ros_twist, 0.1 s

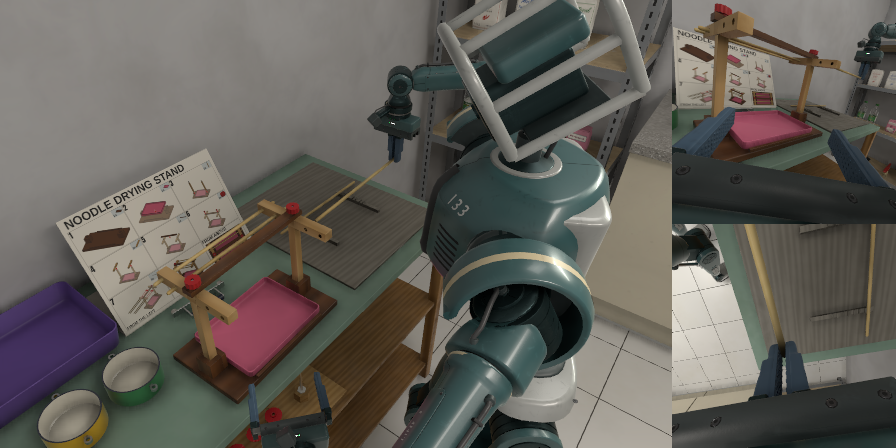R 241 -518 244, 0 0 -100, 89 -45 0, 6. L 387 146 123, 38 -92 12, -92 -39 -3, 110. Base. Camera 194 700 932, 13 -79 -60, -99 -16 -1

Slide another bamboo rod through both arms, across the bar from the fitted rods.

right_twist: {linear: {x: 0.014, y: 0.024, z: 0.000}, angular: {x: 0.00, y: 0.00, z: 0.00}}
right_gripper: {position: 0.000}
left_twist: {linear: {x: 0.000, y: 0.000, z: 0.000}, angular: {x: 0.00, y: 0.00, z: 0.00}}
left_gripper: {position: 0.110}
cmd_vel: {linear: {x: 0.000, y: 0.000}, angular: {z: 0.00}}
